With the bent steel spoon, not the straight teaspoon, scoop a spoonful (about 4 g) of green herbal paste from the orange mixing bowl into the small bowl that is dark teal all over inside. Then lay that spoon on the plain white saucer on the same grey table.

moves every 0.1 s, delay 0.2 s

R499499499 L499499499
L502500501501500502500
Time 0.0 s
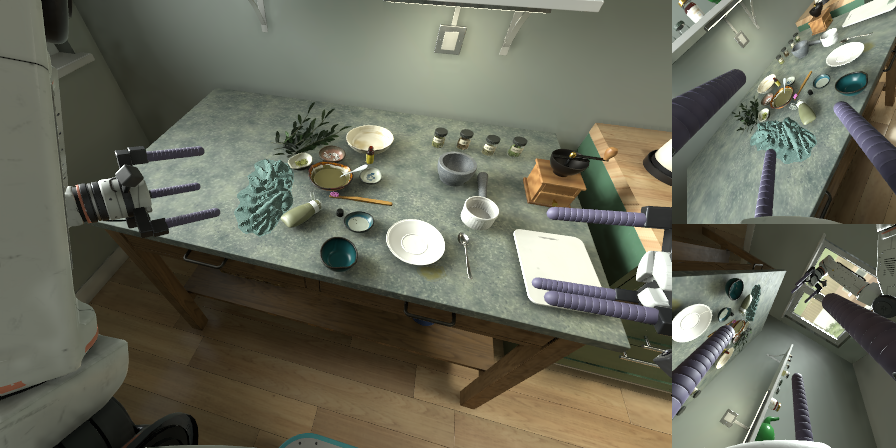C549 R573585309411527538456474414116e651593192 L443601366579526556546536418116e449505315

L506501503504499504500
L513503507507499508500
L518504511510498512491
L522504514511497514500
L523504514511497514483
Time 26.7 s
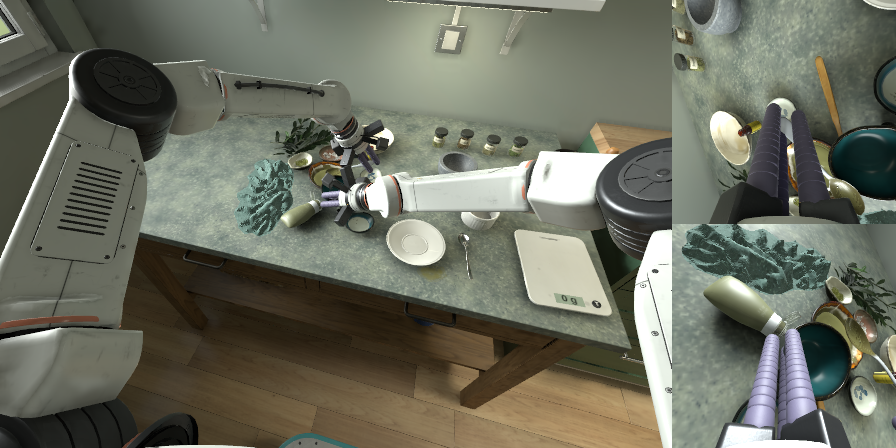C549 R498649402439559553470421553011e592557307 L532637423549584523472540413017e438549341

L496481498503500480500
L494481498503500480500
L494481497503500481500
L493482497503500480500
L493485498503500484500
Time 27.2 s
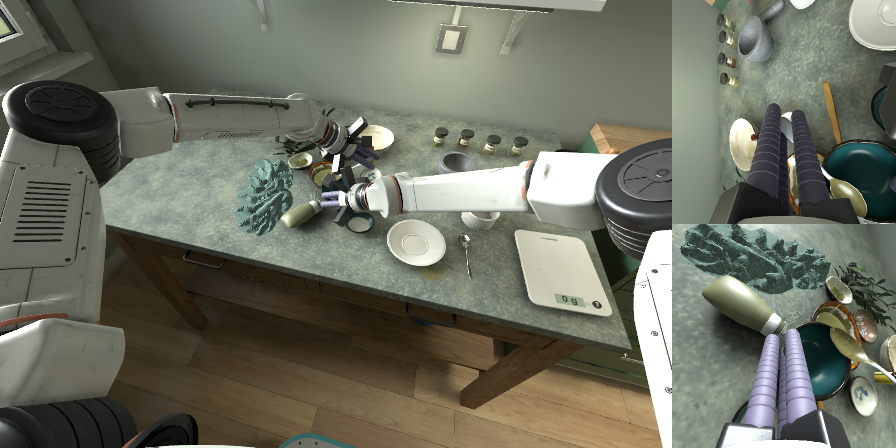C549 R498649402439559553470421554011e592557307 L531629420574563526486551415011e417559338

L495493499501500492500
hold
hold
hold
hold
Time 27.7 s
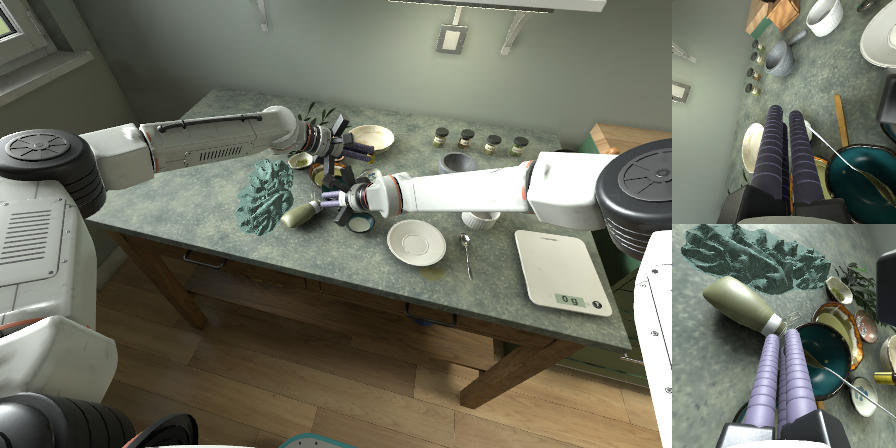C549 R498649402439559553470421554011e593557307 L529624419585545527498555416011e406571334

R501497491500499500500 L494498496499499500500
R501496483500498499500 L488497494497498500503
R502494476499498499500 L484496493495497500500
R501494470498497499500 L482497491495497500506
R502495466498495499500 L477497490494497500500
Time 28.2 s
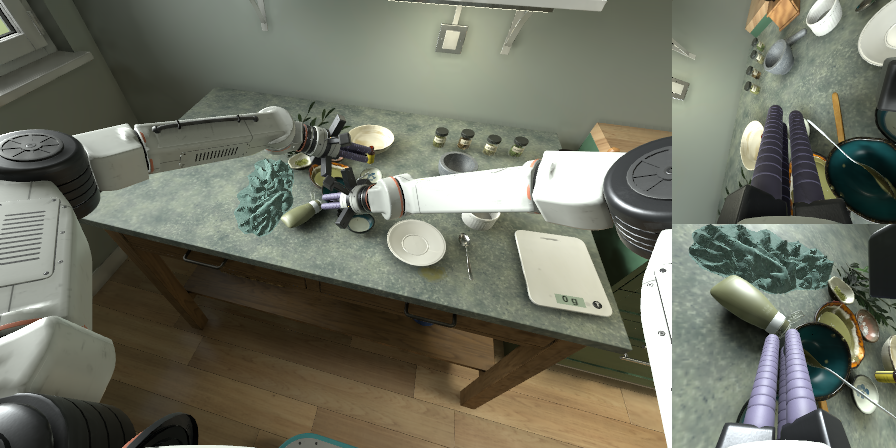C550 R498649399439559552469421553011e593555306 L526623418585545528499553415011e404570333

R502498463498495499500 L474497490493496500503
R502498461498495499500 L472496490492495499500
R501498459497494498500 L471496489492496499500
R502498458497494498500 L471496488492496500500
R503500458497494499500 L472496488492496500505e484496486
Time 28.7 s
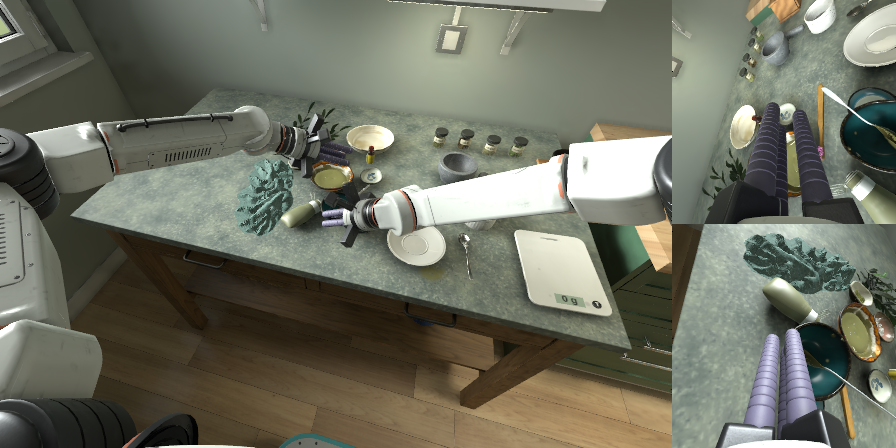C549 R499647381436562545464424554011e598545302 L513622414583548529507542410020e394566327

R502502460497494499500 L472496489492496500500e484500486
R502503464498495499500 L471497489491495500500
R502506470499497499500 L472496488491495500500
R502508476499498499500 L474497487492496500505
R501510481 L478498486492496500500
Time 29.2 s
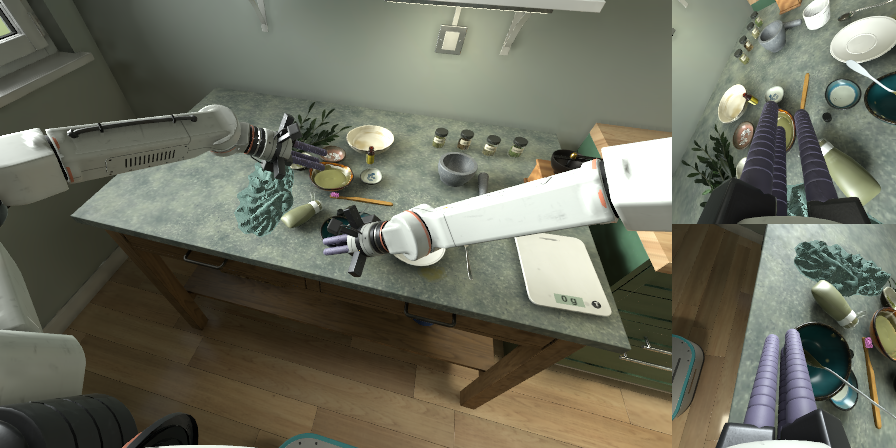C549 R500649359434566535456428554011e602538297 L495621408581552528517526405025e381563315

R501510486 L482500485491495500500
R501509490 L486501483490494500500
R502507493 L489502481490494500500
R501505495 L493503479490495500500
R500503498 L496505477490495500500e493502490
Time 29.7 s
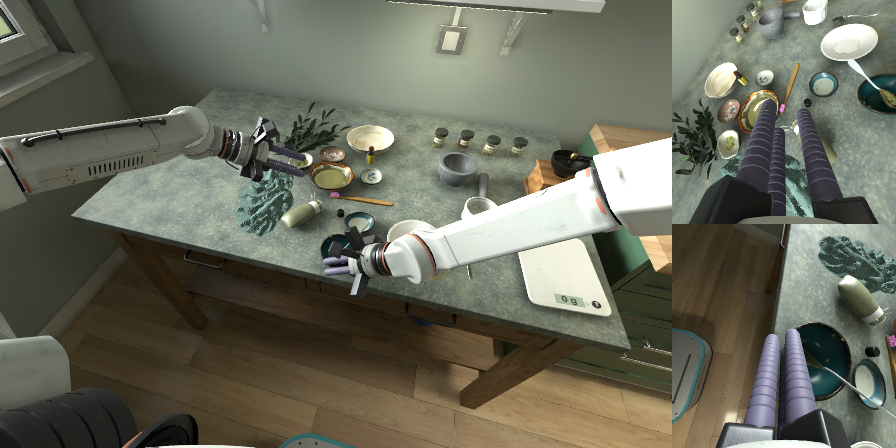C549 R501655351434567533455429554011e600538298 L484621401578556527527509404030e375562307

R500501499 L497506477489494499500e493503490
R501500499500500500510 L497506477489494499500e494502491
R501498498500500500507 L498504477489494500500e494501491
R500498497500500500508 L498505477489494500500
R501497497 L498506477489494500500
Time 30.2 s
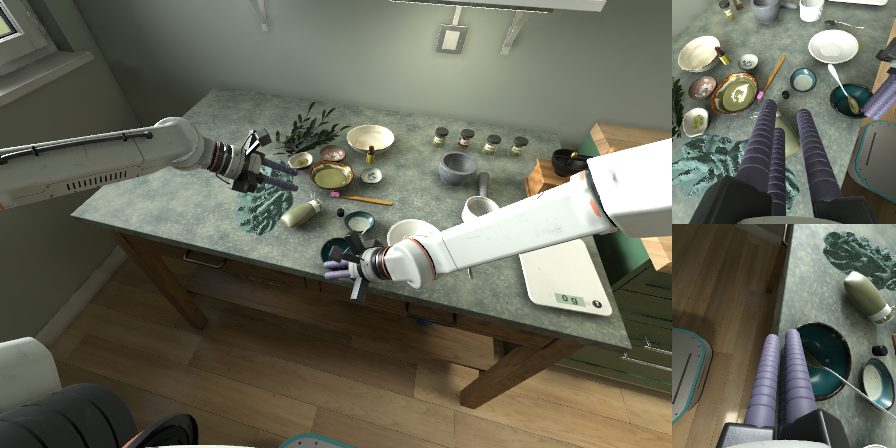C549 R501656351434567533455429554011e600538299 L481624390577560524536491407030e371562301

R503497497 L498506477490494500500
R504496497 L498505477490494500500
R506494496500500500505 L498505477490494500500
R507493495 L500503483492496500500
R506493496 L501502488495498500500
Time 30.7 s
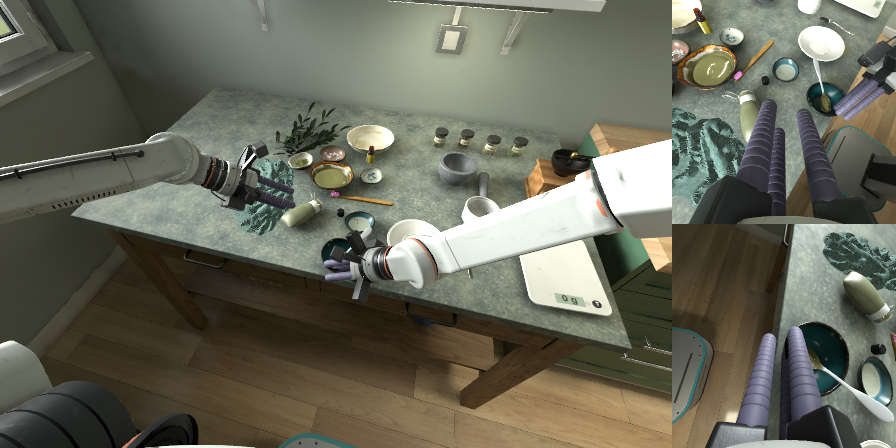C549 R502655350434567533455429554024e601537297 L480628377574564521548472417030e366566293

R506493496 L502502491497499500500
R506493496 L502502491497498499500e501491500
R507493496501499501506 L501502491496498500500e502485502
R511490496501498501500 L502502489496498500500e503481502
R516487497501497502500 L505505486495497500500e505480504
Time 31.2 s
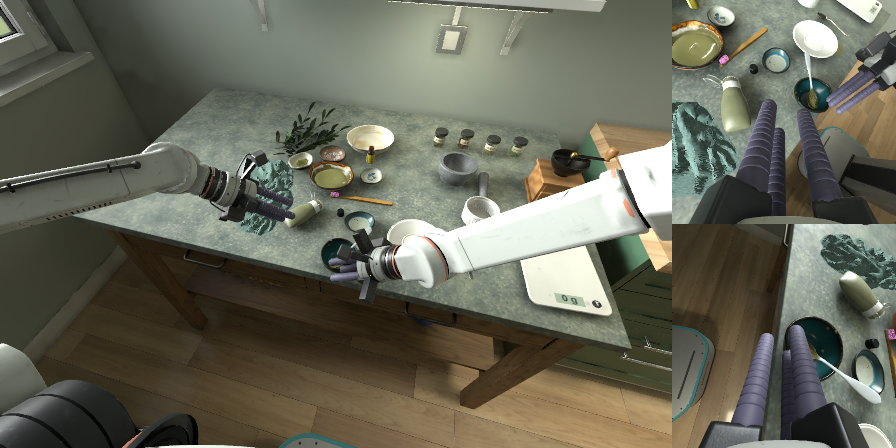C549 R505652348434567533455429554024e604535295 L480630372573565519551464422030e365566292

R516486499501495503500 L506504486496497500500e505481503
R515489502501493503500 L506504488497498500500e505485504
R515493504502493503500e546559479 L505504491498499500500e505489505
R514494506502493504500e534552481 L505505492498499500500
R513493506502492504500 L506504491498499500500
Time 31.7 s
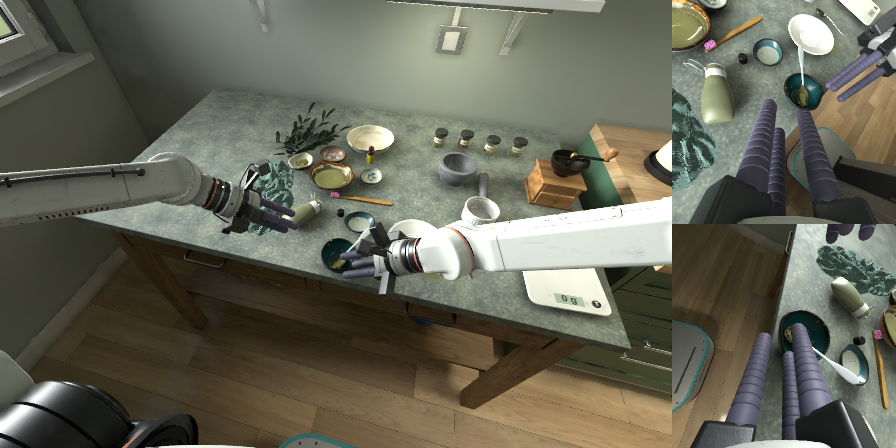C549 R513646349429564529453426548030e630555284 L482633366573566517555458428030e367556293

R514492507503490505500 L507504490498499500500e509486509
R515493508503489506500 L508505490498499500500e510484510
R518493509503489506500 L510505490498499500500e511484511
R519491510503487507500e503534494 L511506488498499500500e512485512
R520490511504486507500e498534498 L511508487498498500500e513486513
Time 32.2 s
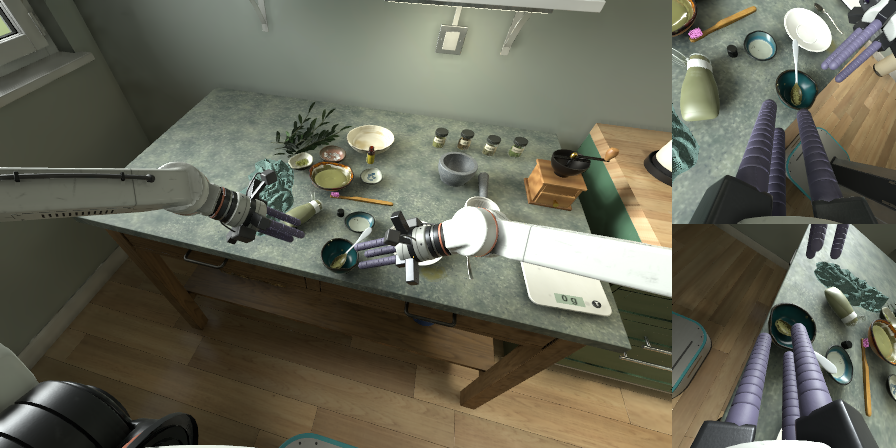C549 R520643353420557519452421538030e639574277 L485636362573567516556456430030e370551296

R523491512504485508500 L512508487497498500500e514486514
R524490513504484508500 L512508486497499500500e516487515
R523490513505484508500 L513508487497498500500e516489515
R522490511504485508503 L513509487497498500500e515491515
R518492508503488506500 L512508486497498499500e515493514
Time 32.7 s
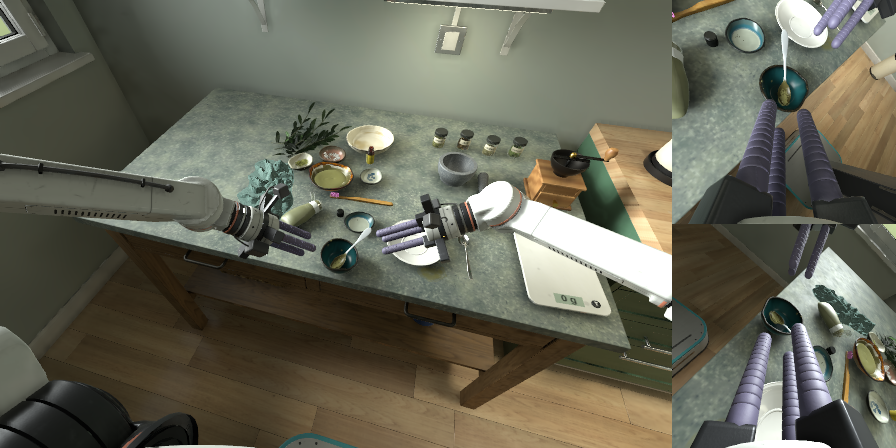C549 R532638359411545500455413520030e638589277 L492641356572568515558452434030e377542302

R512493506503491504500 L511507487498498499500
R506495502 L510506488498499500500
L509505490498499500500
R500499498500500500500 L507504492498499500500
L506503493
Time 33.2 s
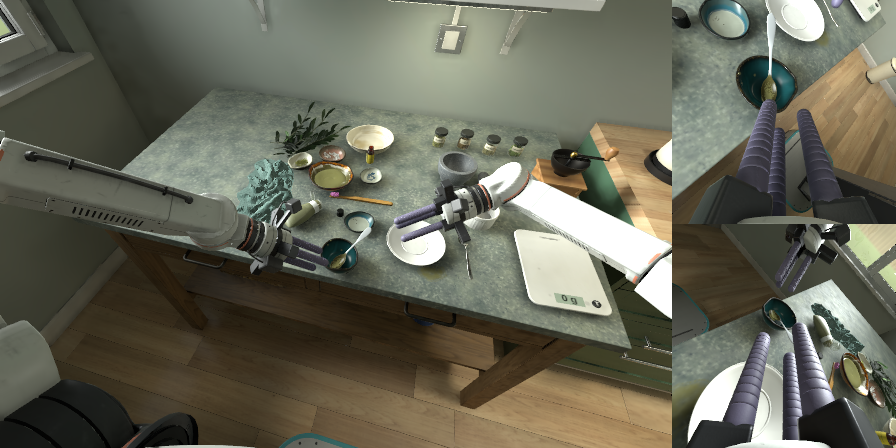C549 R541634364408537485462408506033e632590283 L498645349572568513560449439030e384538308

hold
hold
hold
hold
hold
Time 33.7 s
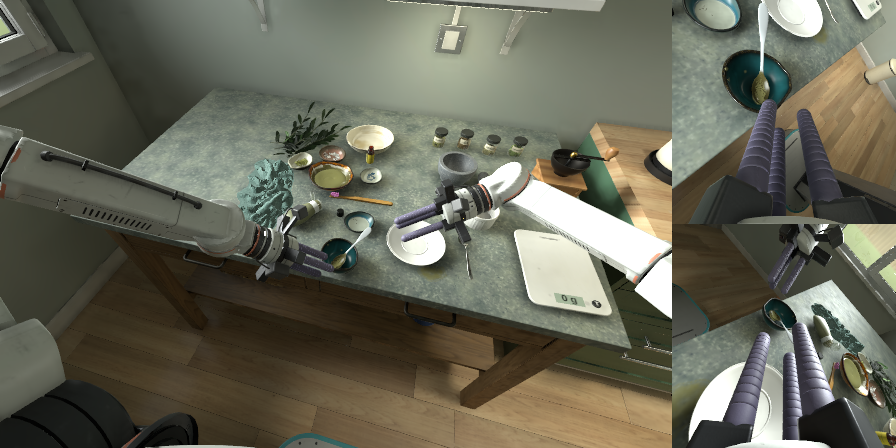C549 R540634364408537484462408506033e632590283 L500647347572568513561447440030e387538311

R501500499 L501499499
hold
R500500499
hold
hold
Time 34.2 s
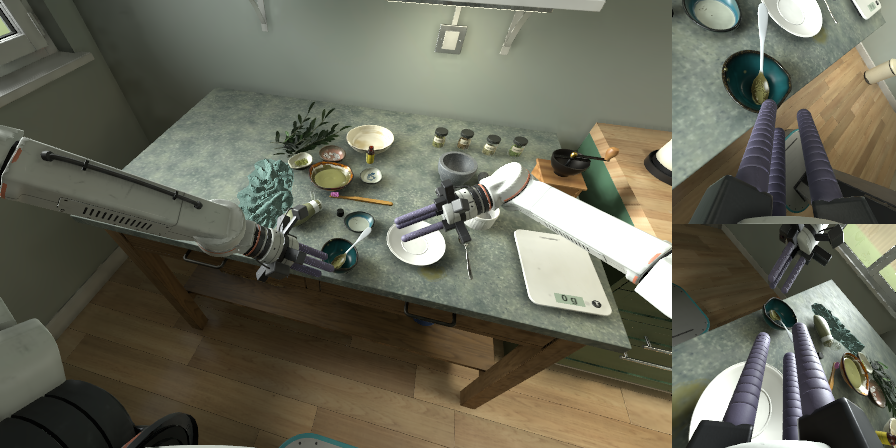C549 R541635364408537484462408506033e632590283 L501647347572568513561447440030e387538311

R500499498504498500500 L505506500500503500500
R500500498508497500500 L510512500500505500500e508514517
R500500499511496501500 L513514501500504500500e512514519
R500500498514495501500 L514513501500501500495e513513518
R499500497515494501500 L513511501e511511515
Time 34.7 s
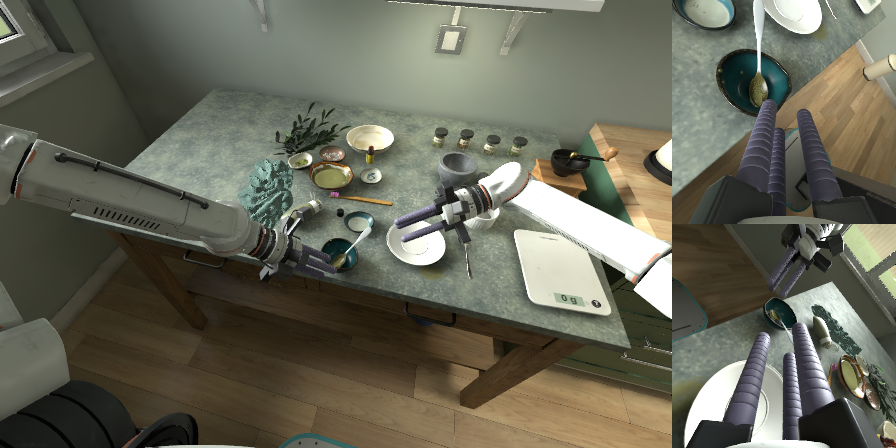C549 R541635364409538485462408500033e632591283 L503650348572569510558447438030e389541315

R499499497516494501500 L511508500500500499491e511509513
R499500497517494501500 L508506500e508508510
R499500497517494501500 L507506500501500500497e507508509
R499501497516494500500 L505504499e504506506
R499500498516494500497 L504502500500500500496e504504505
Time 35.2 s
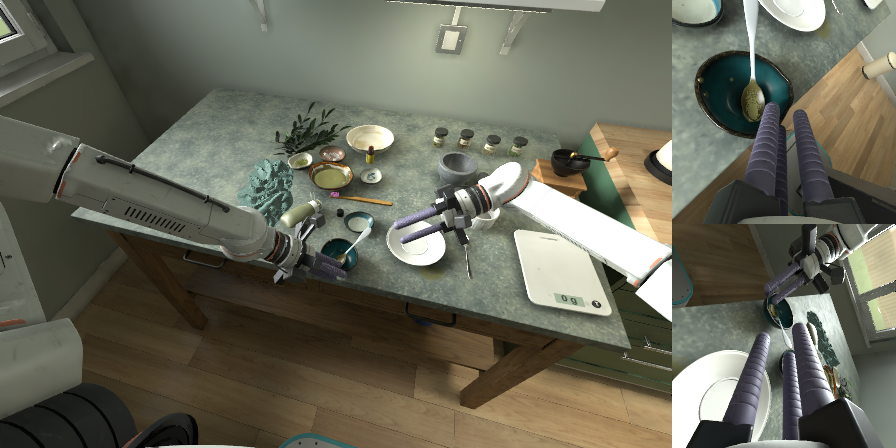C549 R540635363410540486465411469033e633592282 L509656348573568509557447438021e394545322

R498499498516493501500 Le503503504
R498500498516493501500 L501500499500500500486
R499501498516494501500
R500500498516494501500
R499500497516494501500
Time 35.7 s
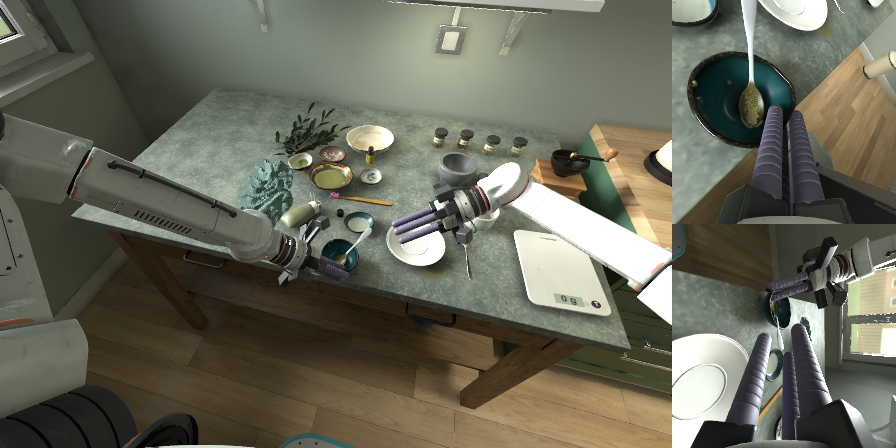C549 R539636363411543488472425440030e634593280 L511658349572568509557447438011e396547323

R499500497516494501500 L500499499
R499500498516494501500 L500496499500501500500
R499499498515494501500 L499493499500502500500
R499499498512495501500 L498490500501505500500e498498497
R499500498509497500500 L497490499501508500500e497500497
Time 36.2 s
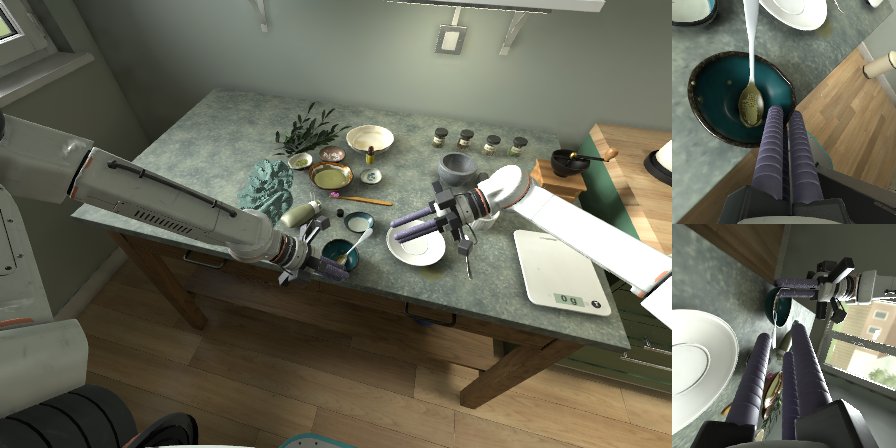C549 R539637362411545491482447417030e635594278 L511658349572569508557447437010e395547323

R499500499505499500500 L496491499500511500500e494503497
R500499499 L495493499500513500500e494509499
L494496500500514500500e495512501
L492497500500515499500e497512502
L492497500500516499500e500512504
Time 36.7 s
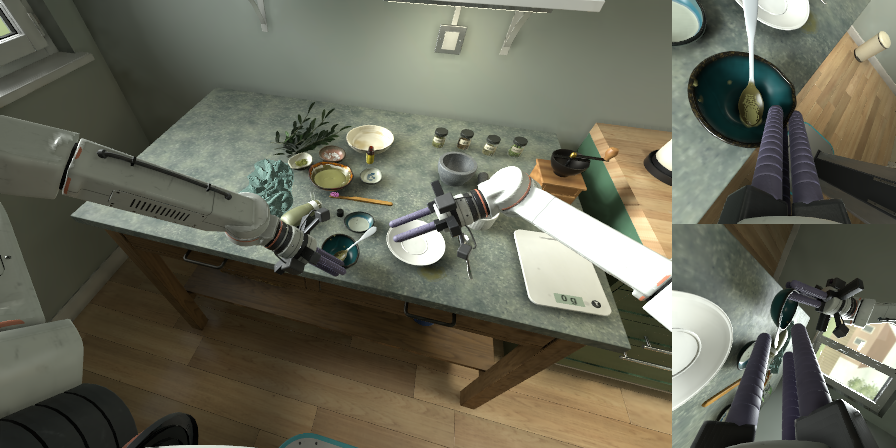C549 R538637362411546493487460409030e635595277 L509653349573569496546447428010e393547321

L493496500501516500500e502509505
L492496500501515500500
L493496500500514500500
L494497499500511500500
L496498499500509500500
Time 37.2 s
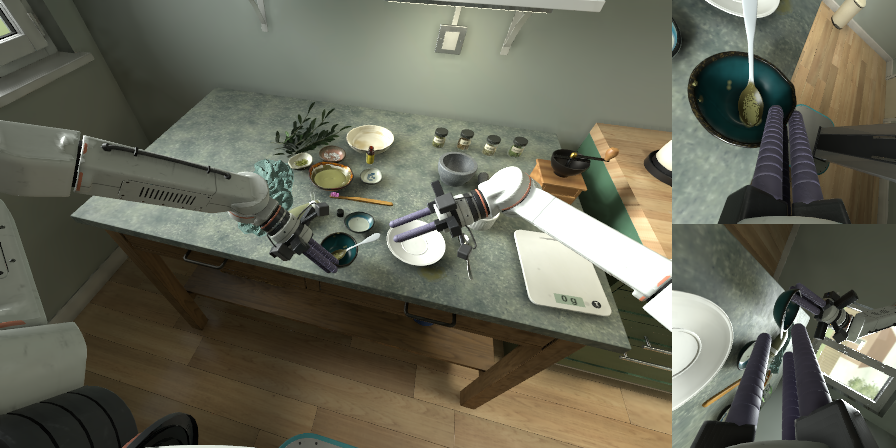C549 R538637362411546493486459410030e636595277 L505652349569568475523448418010e392552322

L498499499500505500500
hold
hold
L500498499
hold
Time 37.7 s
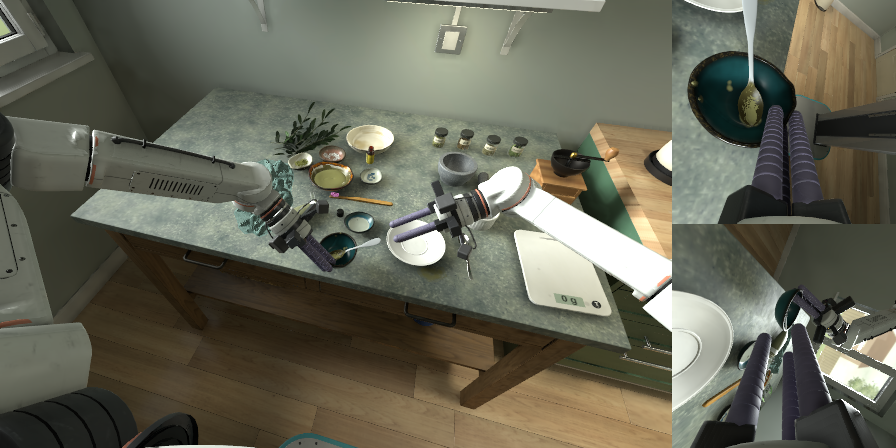C549 R538637362411546493486459410030e635595277 L503652349565568466512447416010e394553324

hold
hold
hold
hold
hold
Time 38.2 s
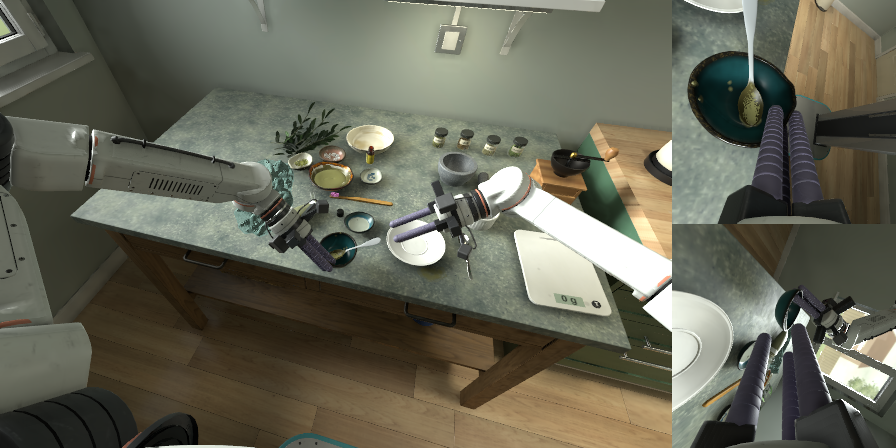C549 R538637362411546493486459410030e636595277 L503652349565568466512447416010e394553324

hold
R493503498505497503500
R485507498510495506500
R480509497511495506500
R480507497510496505497
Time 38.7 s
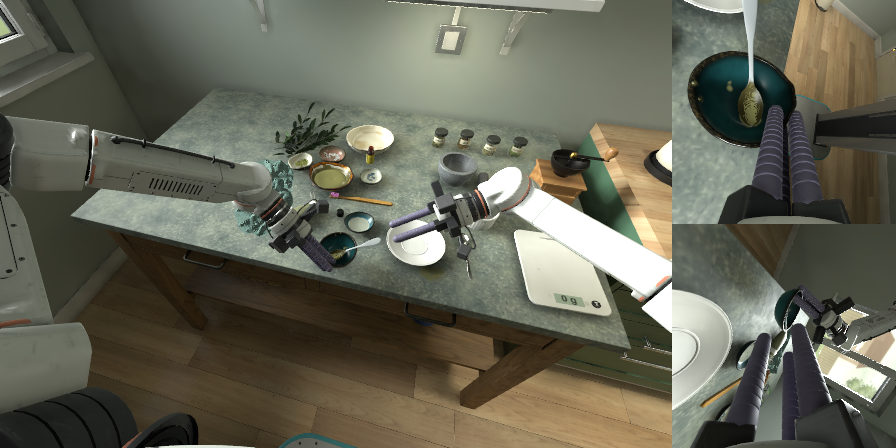C549 R537637362411544493489462408030e635596277 L503652349565568466512447416010e394553325

R481506497506497503500
R483505497502499501494
R488505498
R492504498500500501493
R495502498
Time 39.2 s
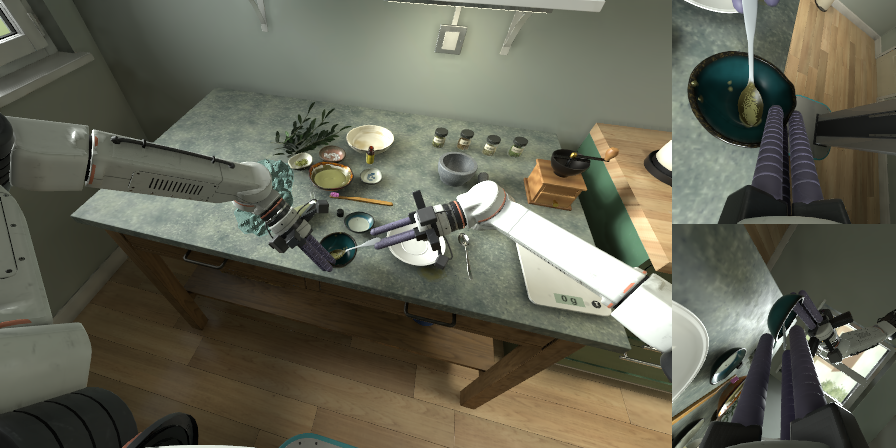C549 R527642361408539492498474403024e631603279 L503652349565568466512447416010e394553324

R497500499
hold
hold
R501499499500500499483
hold
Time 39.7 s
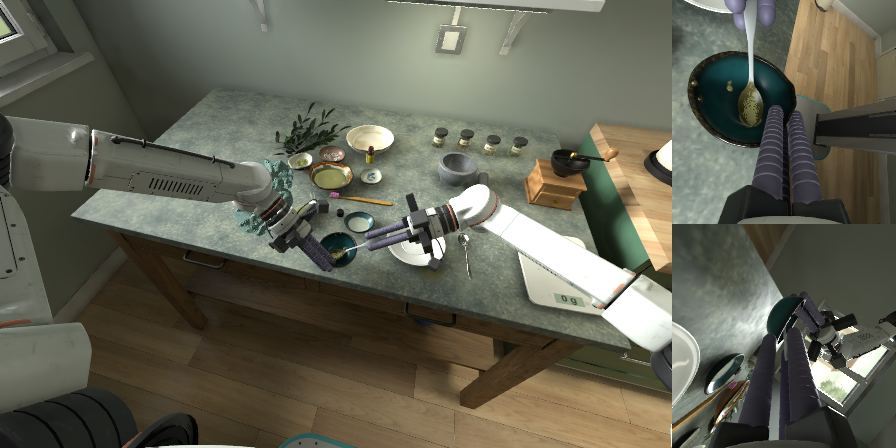C549 R524644361408538492498474403017e629604280 L503652349565568466512447416010e394553324

hold
R500499498
hold
hold
hold
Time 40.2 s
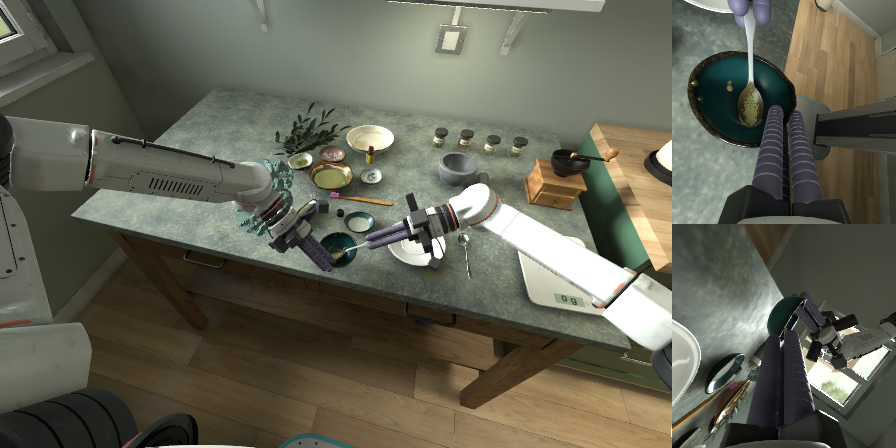C549 R524644361408539492498474403008e630604280 L503652349565568466512447416010e394553324

hold
hold
hold
hold
hold
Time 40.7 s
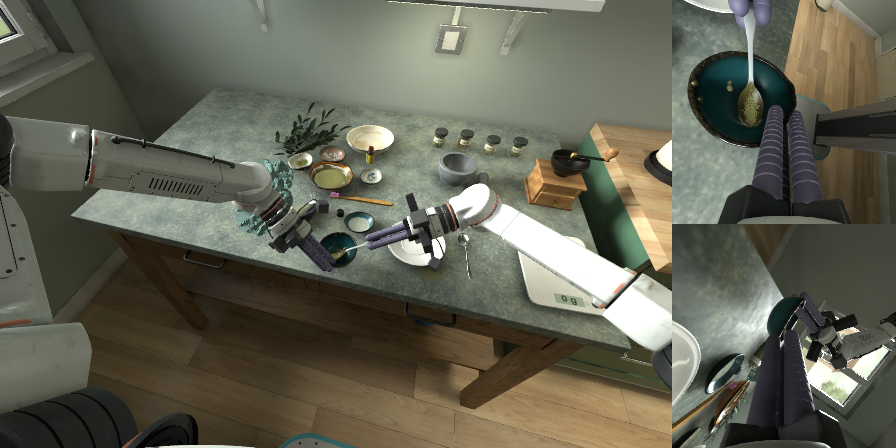C549 R524644361408539492498474403008e630604280 L503652349565568466512447416010e394553324

hold
hold
hold
hold
hold
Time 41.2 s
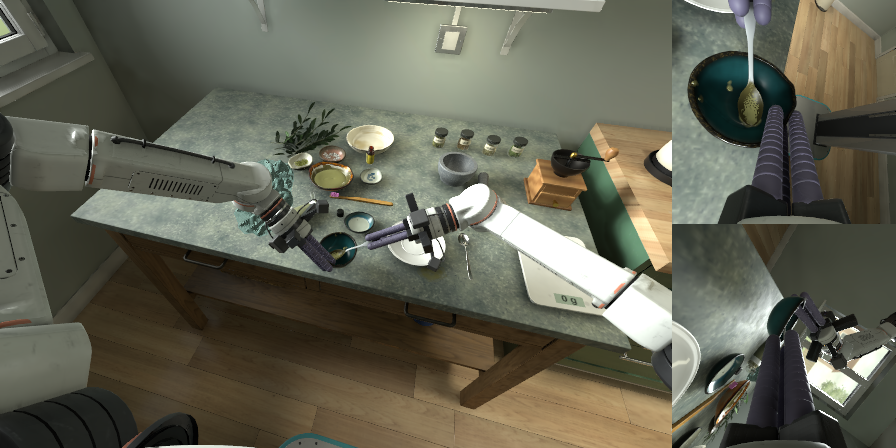C549 R524644361408539492498474403008e630604280 L503652349565568466512447416010e394553324

hold
hold
hold
hold
hold
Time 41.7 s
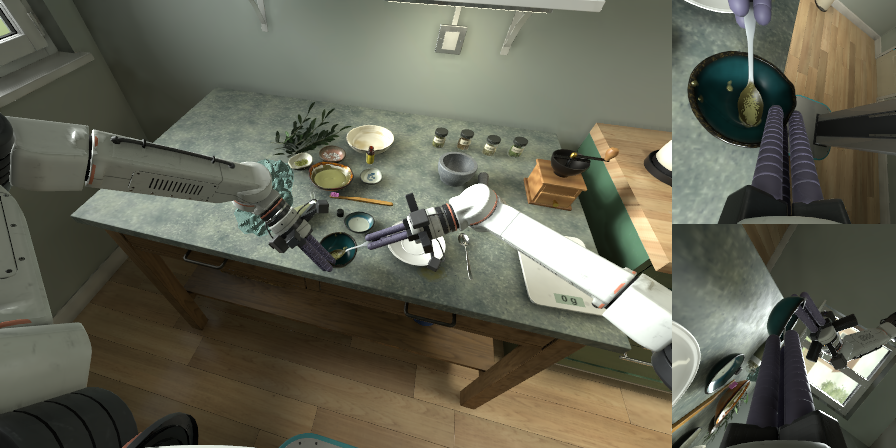C549 R524644361408539492498474403008e630604280 L503652349565568466512447416010e394553324

hold
hold
hold
hold
hold
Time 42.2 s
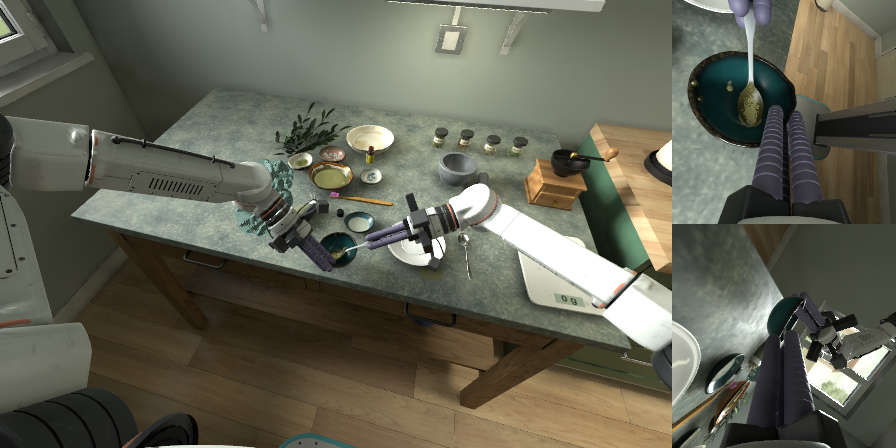C549 R524644361408539492498474403008e630604280 L503652349565568466512447416010e394553324

hold
hold
hold
hold
hold
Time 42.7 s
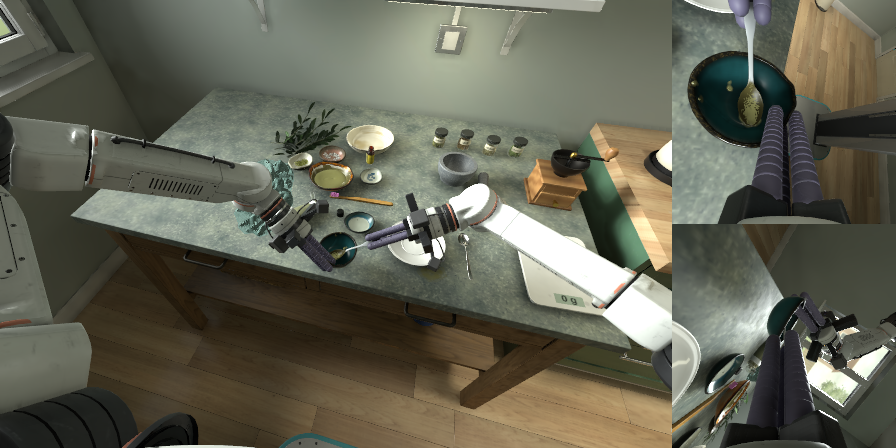C549 R524644361408539492498474403008e630604280 L503652349565568466512447416010e394553324

hold
hold
hold
hold
hold
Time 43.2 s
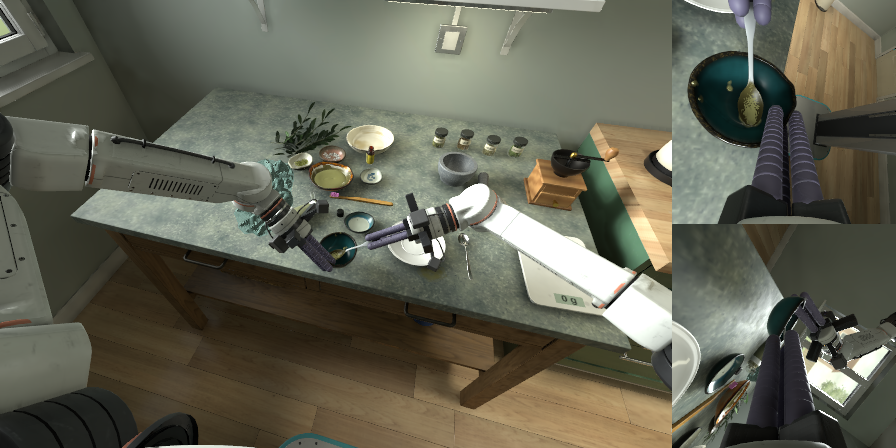C549 R524644361408539492498474403008e630604280 L503652349565568466512447416010e394553324

hold
hold
hold
hold
hold
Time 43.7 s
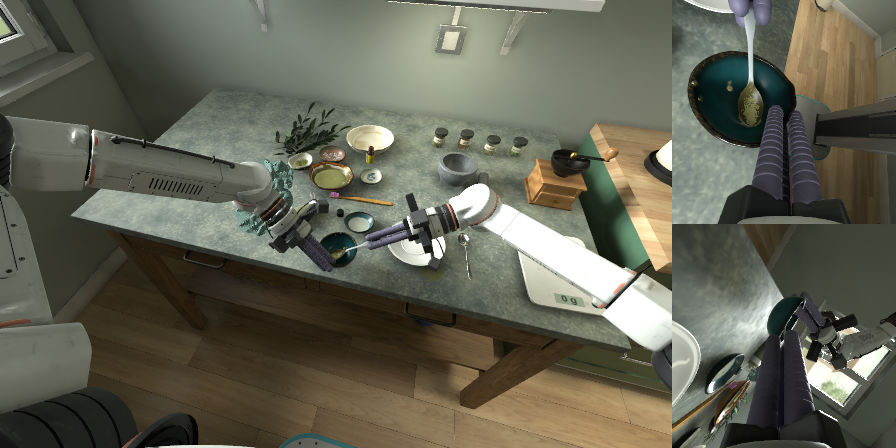C549 R524644361408539492498474403008e630604280 L503652349565568466512447416010e394553324

hold
hold
hold
hold
hold
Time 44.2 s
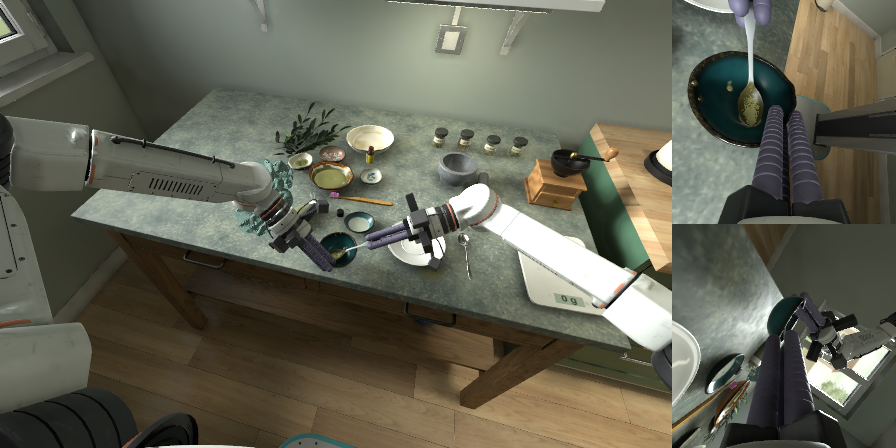C549 R524644361408539492498474403008e630604280 L503652349565568466512447416010e394553324

hold
hold
hold
hold
hold
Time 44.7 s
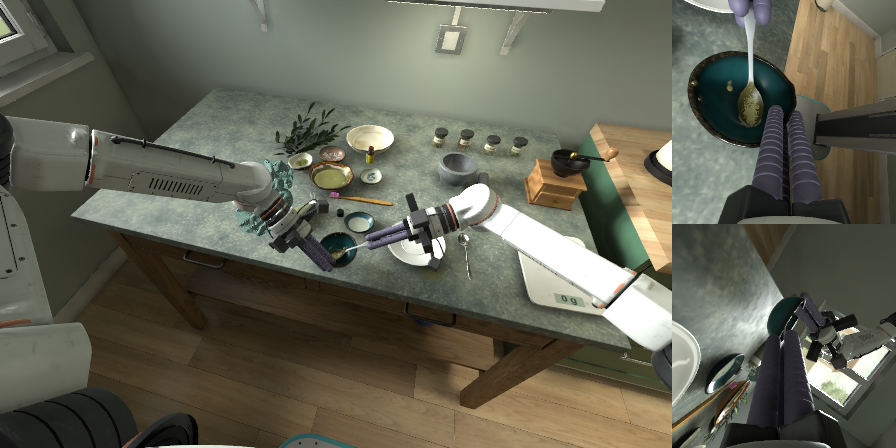C549 R524644361408539492498474403008e630604280 L503652349565568466512447416010e394553324

hold
hold
hold
hold
hold
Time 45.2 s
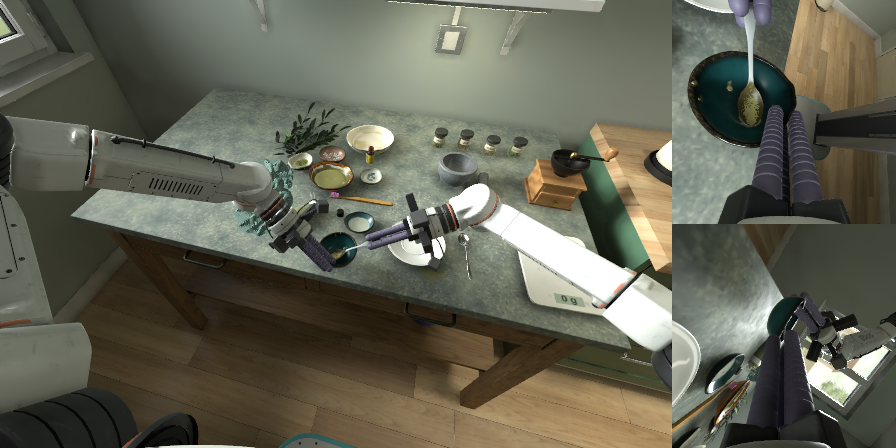C549 R524644361408539492498474403008e630604280 L503652349565568466512447416010e394553324

hold
hold
hold
hold
hold
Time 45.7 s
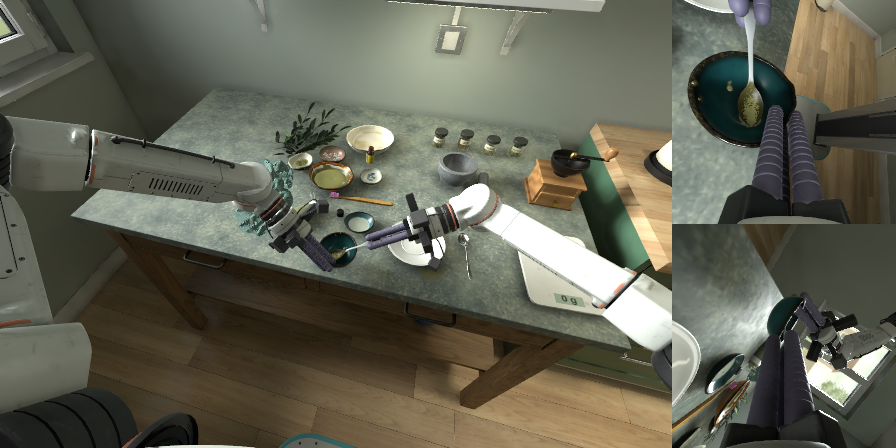C549 R524644361408539492498474403008e630604280 L503652349565568466512447416010e394553324

hold
hold
hold
hold
hold
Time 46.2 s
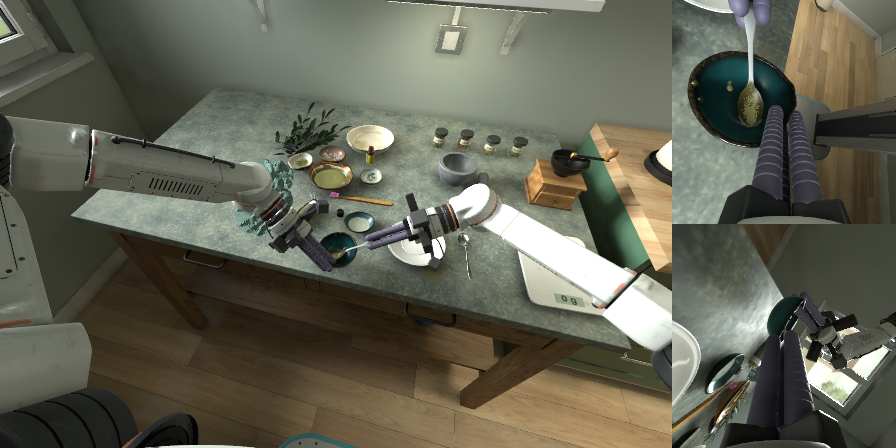C549 R524644361408539492498474403008e630604280 L503652349565568466512447416010e394553324

hold
hold
hold
hold
hold
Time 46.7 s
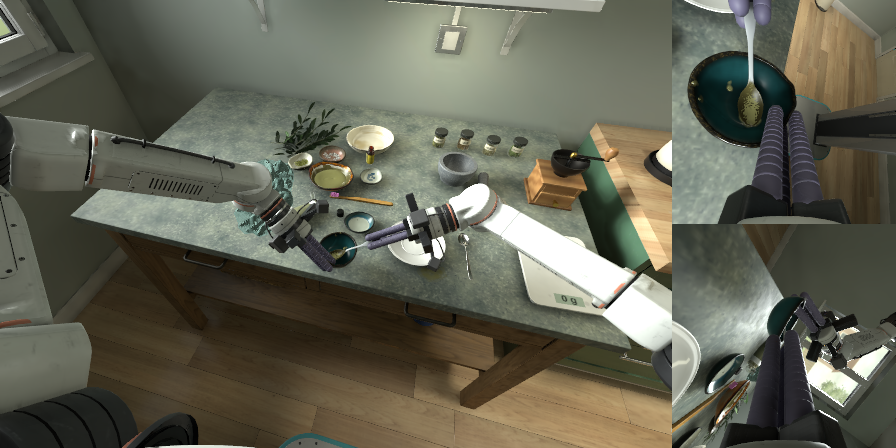C549 R524644361408539492498474403008e630604280 L503652349565568466512447416010e394553324

hold
hold
hold
hold
hold
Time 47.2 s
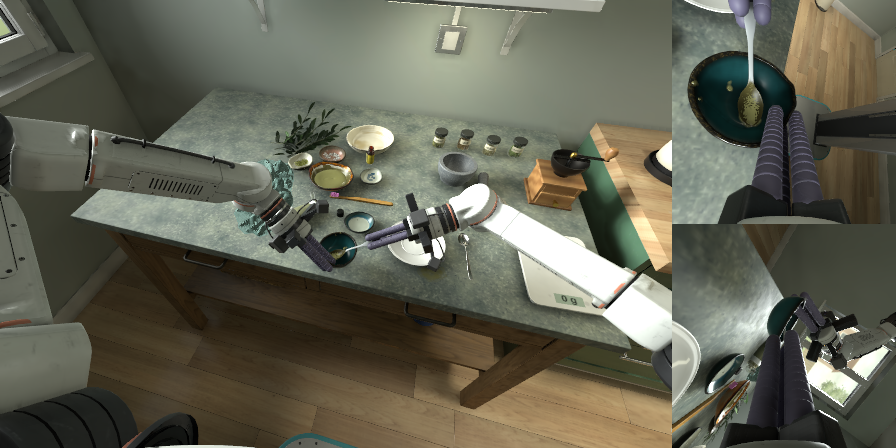C549 R524644361408539492498474403008e630604280 L503652349565568466512447416010e394553324

hold
hold
hold
hold
hold
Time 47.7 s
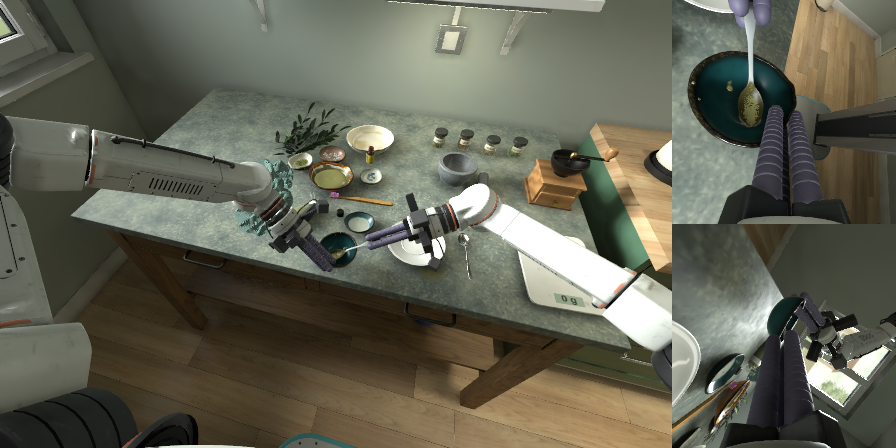C549 R524644361408539492498474403008e630604280 L503652349565568466512447416010e394553324

hold
hold
hold
hold
hold
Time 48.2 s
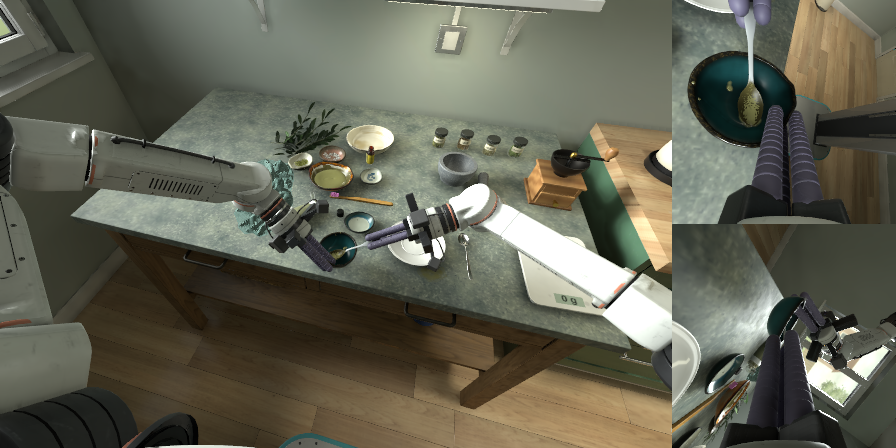C549 R524644361408539492498474403008e630604280 L503652349565568466512447416010e394553324

hold
hold
hold
hold
hold
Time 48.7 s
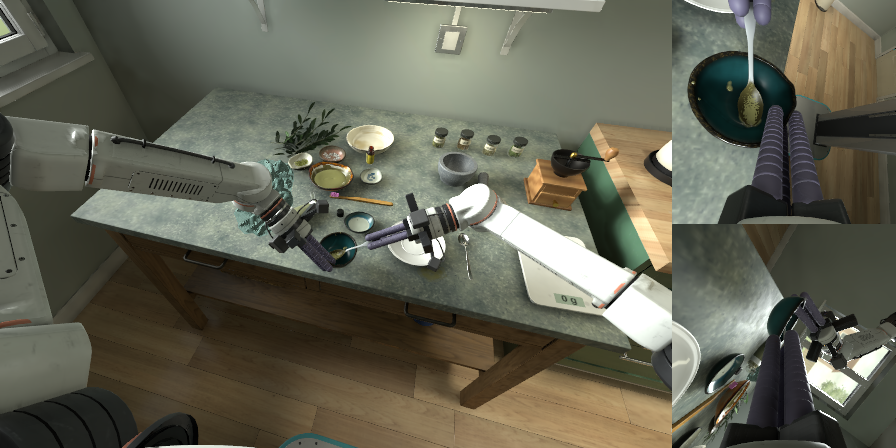C549 R524644361408539492498474403008e630604280 L503652349565568466512447416010e394553324

hold
hold
hold
hold
hold
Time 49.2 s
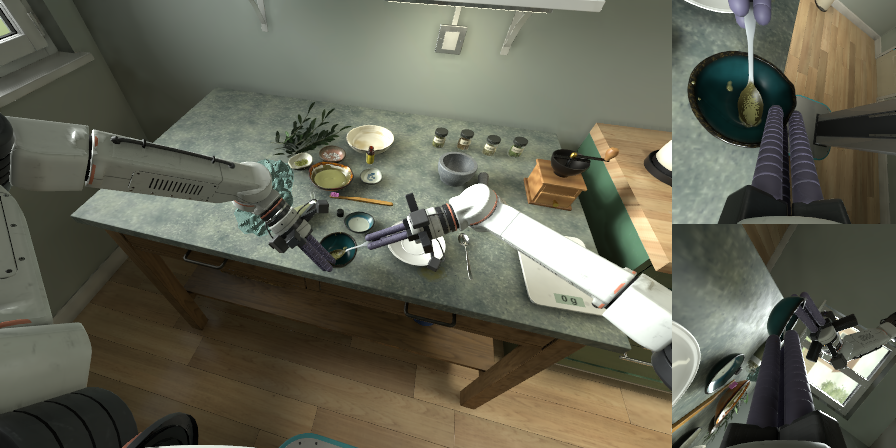C549 R524644361408539492498474403008e630604280 L503652349565568466512447416010e394553324

hold
hold
hold
hold
hold
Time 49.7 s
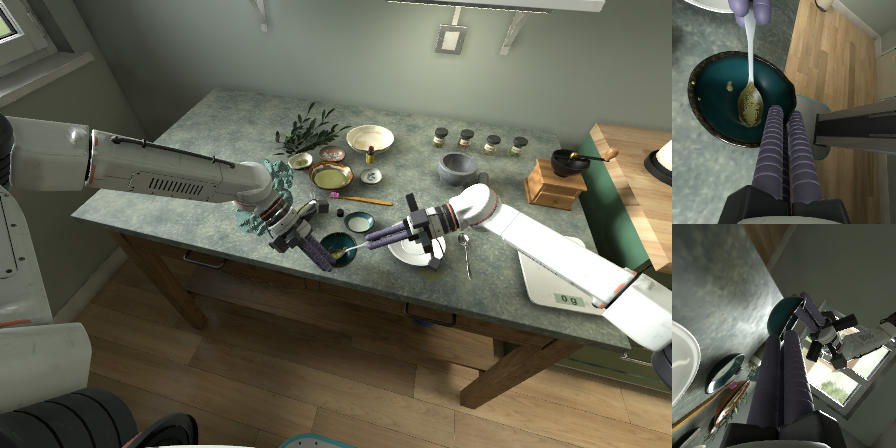C549 R524644361408539492498474403008e630604280 L503652349565568466512447416010e394553324

hold
hold
hold
hold
hold
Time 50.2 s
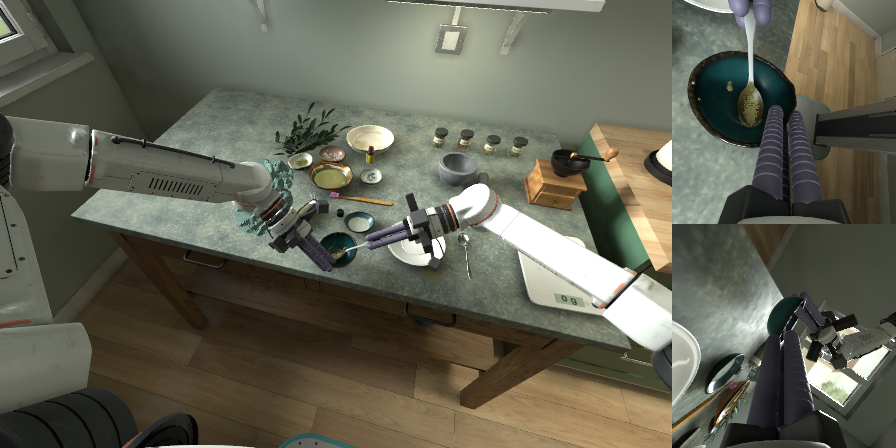C549 R524644361408539492498474403008e630604280 L503652349565568466512447416010e394553324

hold
hold
hold
hold
hold
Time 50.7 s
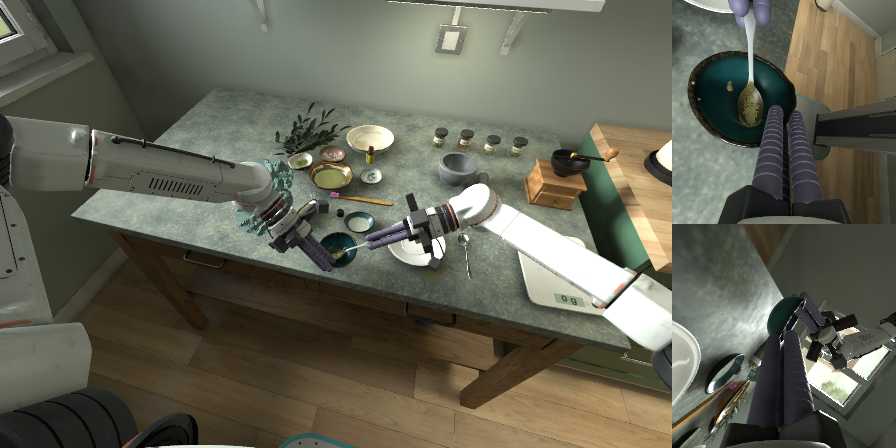C549 R524644361408539492498474403008e630604280 L503652349565568466512447416010e394553324

hold
hold
hold
hold
hold
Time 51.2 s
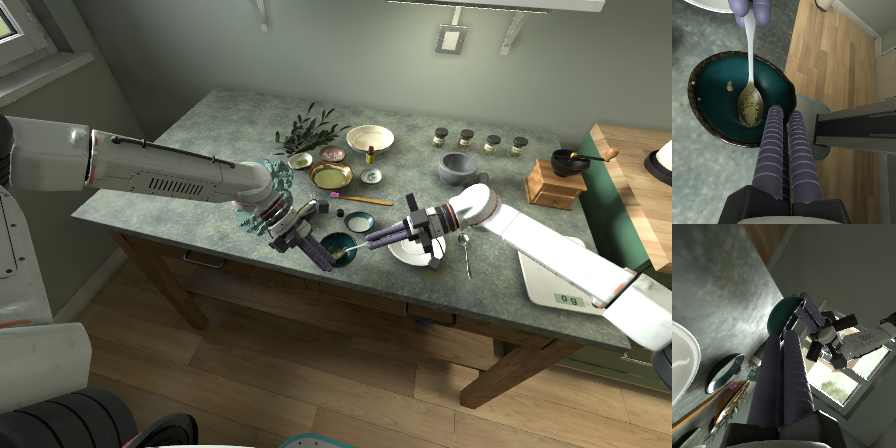C549 R524644361408539492498474403008e630604280 L503652349565568466512447416010e394553324

hold
hold
hold
hold
hold
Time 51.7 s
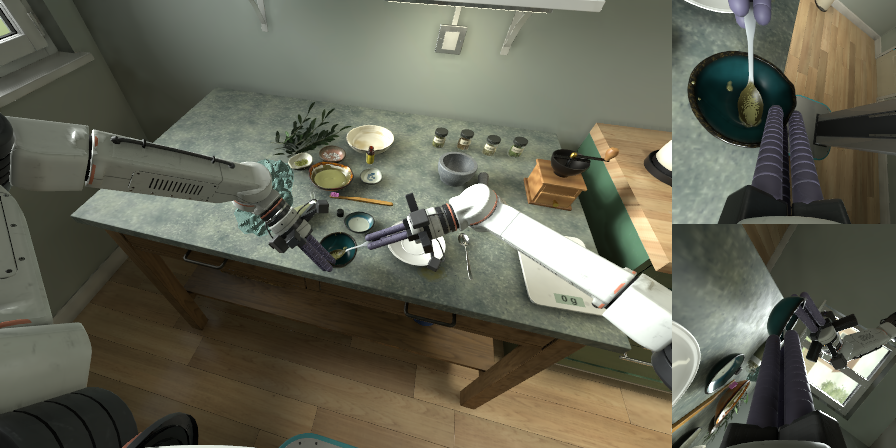C549 R524644361408539492498474403008e630604280 L503652349565568466512447416010e394553324

hold
hold
hold
hold
hold
